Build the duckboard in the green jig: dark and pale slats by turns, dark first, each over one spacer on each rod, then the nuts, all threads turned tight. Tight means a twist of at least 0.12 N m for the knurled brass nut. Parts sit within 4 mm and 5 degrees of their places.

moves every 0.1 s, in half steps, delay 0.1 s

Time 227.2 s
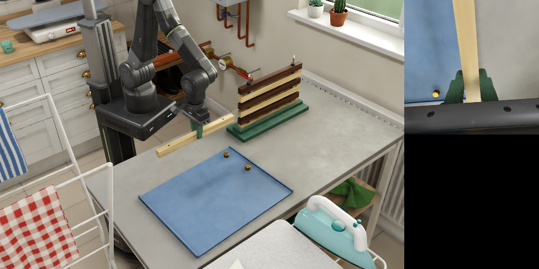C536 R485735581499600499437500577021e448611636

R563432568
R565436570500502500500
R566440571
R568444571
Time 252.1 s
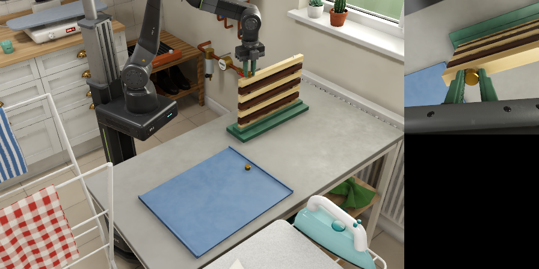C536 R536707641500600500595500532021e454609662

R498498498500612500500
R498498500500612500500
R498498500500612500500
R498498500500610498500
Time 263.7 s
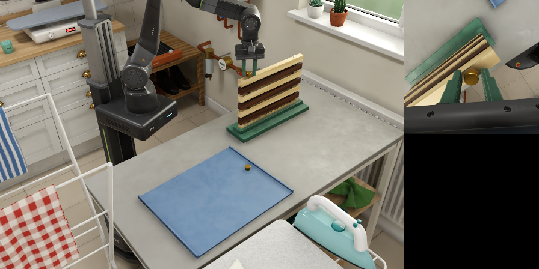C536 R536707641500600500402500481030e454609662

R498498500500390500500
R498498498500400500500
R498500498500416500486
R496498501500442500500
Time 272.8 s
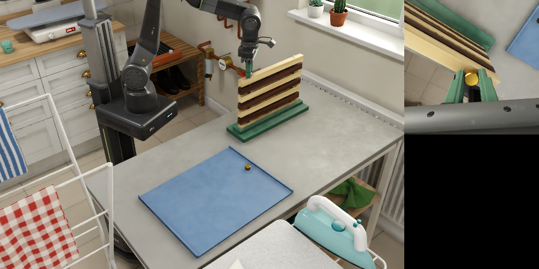C536 R536707641500600500468500405021e454609662

R498500498500610500500
R498500498500612500500
R498500500500612500500
R496500501500612500500
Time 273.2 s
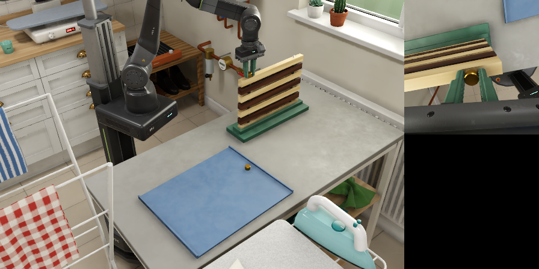C536 R536707641500600500409500458021e454609662

R498500500500612500500
R498500500500612500500
R498500500500612500500
R498500500500612500500
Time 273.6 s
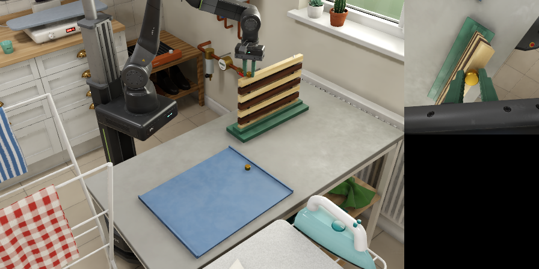C536 R536707641500600500413500549021e454609662

R498500500500612500500
R498500500500612500500
R498500500500612500500
R498500498500612500500
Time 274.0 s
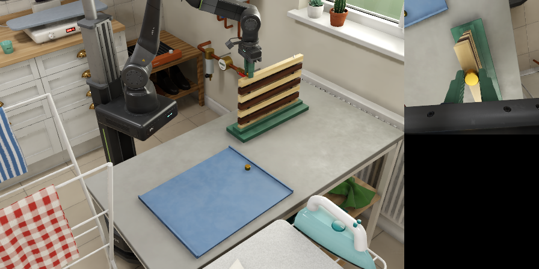C536 R536707641500600500468500595021e454609662

R498500498500612500500
R498500500500612500500
R498500500500612500500
R498500500500612500500
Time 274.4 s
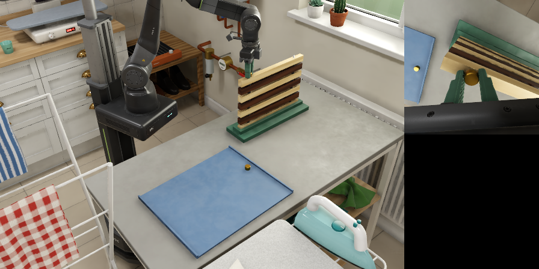C536 R536707641500600500549500587021e455609662

R498500498500612500500
R498500498500612500500
R498500500500612500500
R498500500500612500500
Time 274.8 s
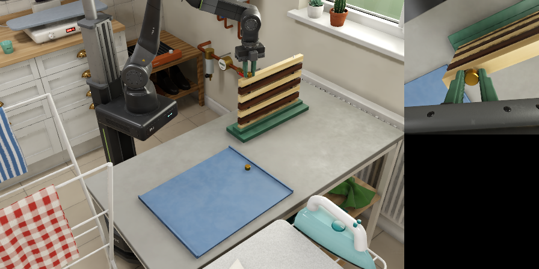C536 R536707641500600500598500522021e455609662

R498500500500612500500
R498500498500612500500
R498500498500612500500
R496500501500610500500
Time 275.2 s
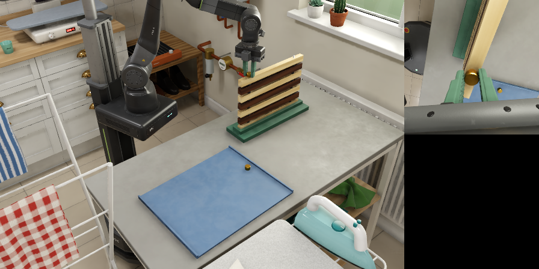C536 R536707641500600500582500442021e455609662

R496500501500602500500
R496500499500586500510
R498500498500558500509
R498500498500532500500
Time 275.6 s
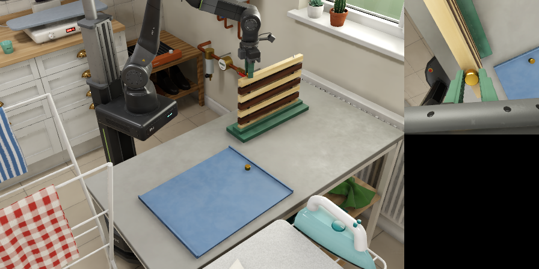C536 R536707641500600500526500403021e454609662

hold
hold
R498498500500500500500
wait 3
R498498500500454500500
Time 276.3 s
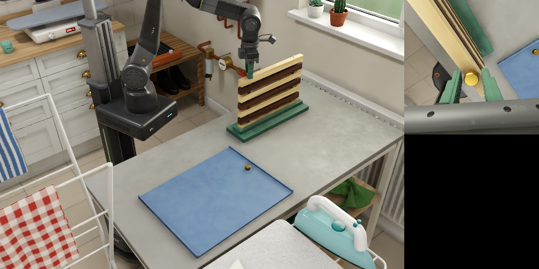C536 R536707641500600500517500401030e455609662

R498498500500408500500
R496498501500390500500
R496498499500390500500
R498498498500390498500
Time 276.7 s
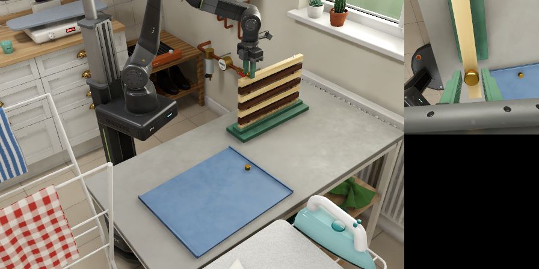C536 R536707641500600500573500431030e455609662

R498500500500388500500
R498500500500388500500
R498498500500390500500
R498498498500390500500
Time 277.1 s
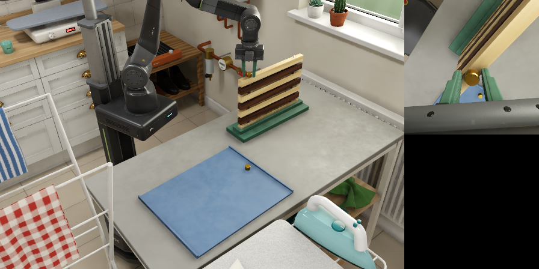C536 R536707641500600500600500497030e455609662

R498498500500388500500
R498498500500390500500
R498498500500390500500
R498500498500388500500
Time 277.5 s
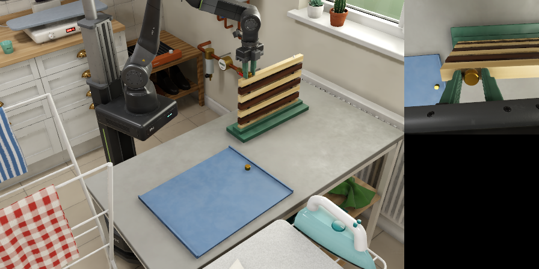C536 R536707641500600500570500572030e454609662

R498500498500388500500
R496498501500390500500
R496498501500390500500
R498498500500390500500
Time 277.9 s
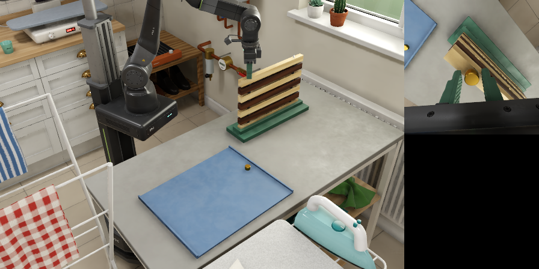C536 R536707641500600500494500600030e454609662

R498500498500392500500
R498500498500400500500
R498498500500414500470
R498498500500442498500
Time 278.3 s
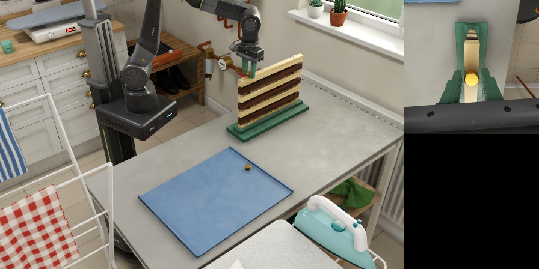C536 R536707641500600500420499560030e455609662

R498500500500468498500
hold
hold
R498498500500500500500
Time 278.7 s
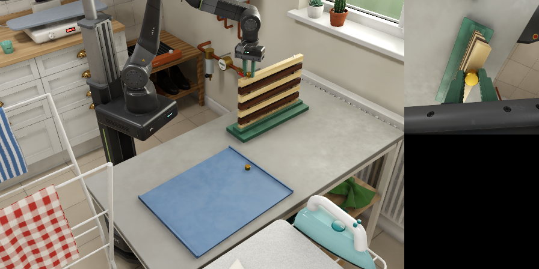C536 R536707641500600500409500541021e455609662

hold
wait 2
R498498500500546500500
R498498500500592500500
R498498500500610500500
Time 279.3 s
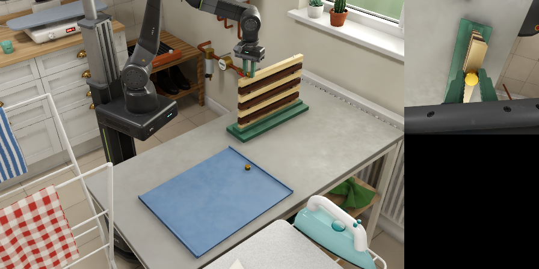C536 R536707641500600500421500561021e455609662

R498498500500610500500
R498498500500610500500
R498498500500610500500
R498498500500612500500
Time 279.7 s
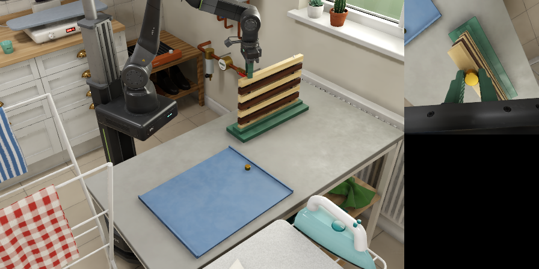C536 R536707641500600500491500600021e454609662

R498498500500612500500
R498498500500610500500
R498498500502610500500
R498498500502612500500
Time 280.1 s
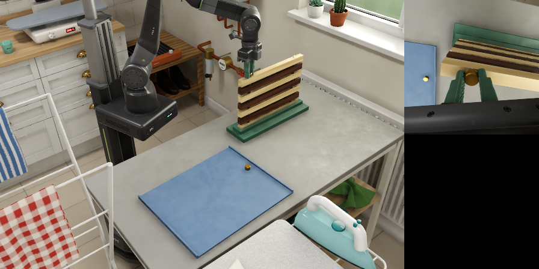C536 R536707641500600500567500574021e455609662

R498498500500612500500
R498498500500612500500
R498498500500612500500
R498498498500612500500
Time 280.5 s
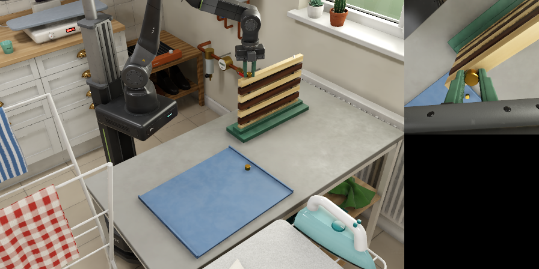C536 R536707641500600500600500490022e455609662

R498498498500612500500
R496498501500612500500
R496498501500610500500
R498498500500596500500
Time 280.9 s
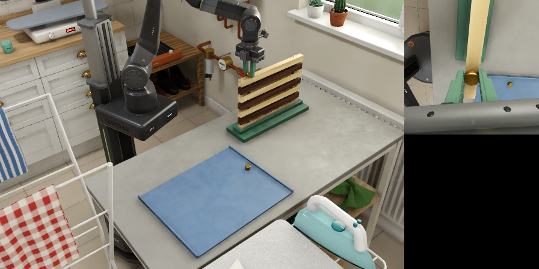C536 R536707641500600500568500427021e455609662

R498498498500580500500
R498498498500558500500
R496500501500538500500
R498500500500520500500
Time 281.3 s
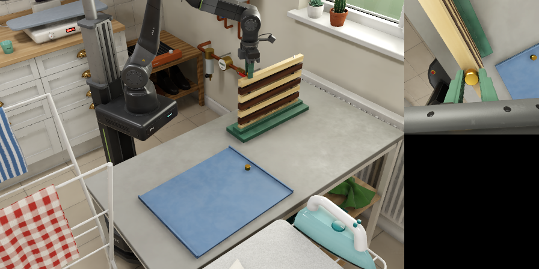C536 R536707641500600500522500403021e455609662

hold
hold
hold
hold
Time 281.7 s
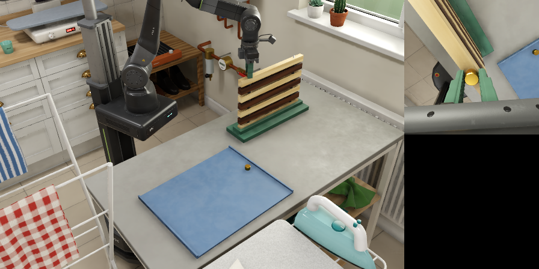C536 R536707641500600500517500401021e455609662

R498498500500500500511
hold
hold
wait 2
R496488499
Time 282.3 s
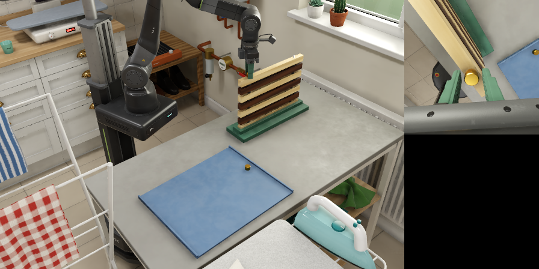C536 R536707641500600500517500401032e455609662

R496474499
R496462489500488500500
R497456472500472500500
R496472458500456500500
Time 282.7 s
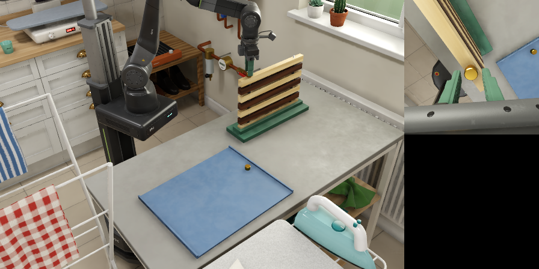C536 R536701640500600500523500403032e452609661

R495498448500442500500
R495518448500436500500
R494524454500434500500
R495528460500434500500
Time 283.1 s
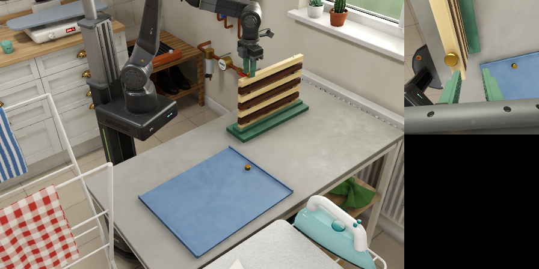C536 R535701630500600500557500418032e454609659

R496528464500434498500
R496528468500434498500
R497528470500432500500
R495528472498432500500
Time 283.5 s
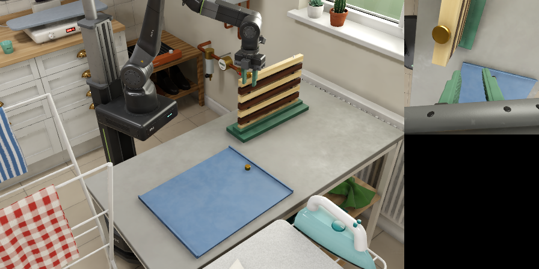C536 R535707622500600500589500455032e457611655

R495528472498434500500
R495526472500434500500
R497526474500434500500
R496526476500434498500
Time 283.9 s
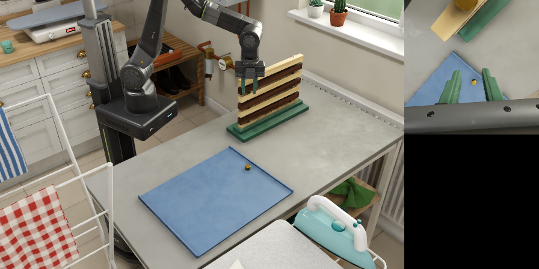C536 R534714616500600500600500504032e460612652

R496526476500434500500
R496524476500432500500
R498526476500432500500
R496524476500434498500
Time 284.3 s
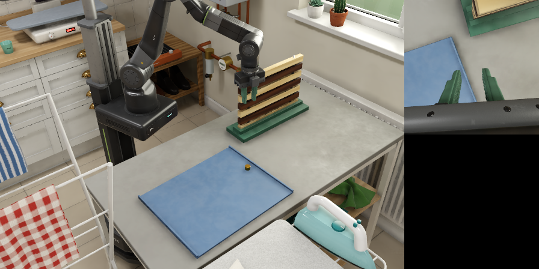C536 R534720611500600500586500551032e464615649

R496524478500434498500
R496526478498432500500
R496526478498432500500
R496526478500434500500
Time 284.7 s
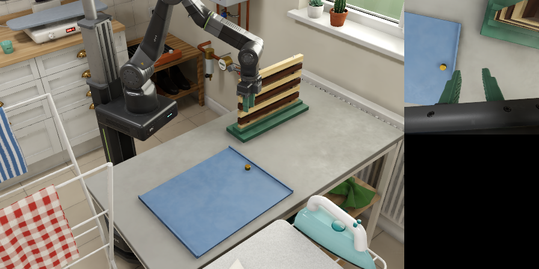C536 R534726605500600500545500589032e468617645

R496526478500434500500
R498526478500434500500
R496526478500434500500
R496526478500434498500
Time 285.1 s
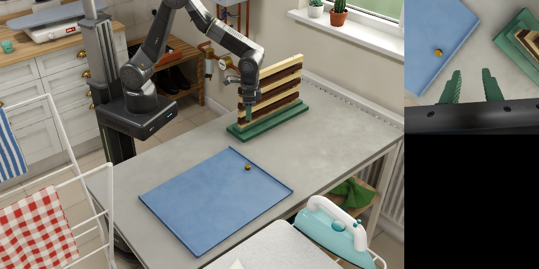C536 R533732600500600500497500600032e471620642

R496526478500432498500
R496526478500432500500
R498528476498434500500
R498528476498434500500
